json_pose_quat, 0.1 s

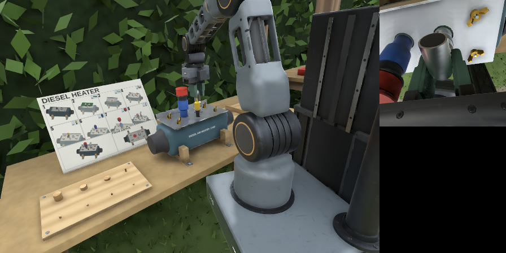R 114 -415 211, 0 0 -100, -92 -39 0, 24. Base. Camera 308 394 429, -17 -90 -40, -97 22 -8
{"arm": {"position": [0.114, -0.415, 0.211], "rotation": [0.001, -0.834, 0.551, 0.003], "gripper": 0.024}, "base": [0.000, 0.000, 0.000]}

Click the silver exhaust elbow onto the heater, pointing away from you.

{"arm": {"position": [0.114, -0.415, 0.205], "gripper": 0.000}}
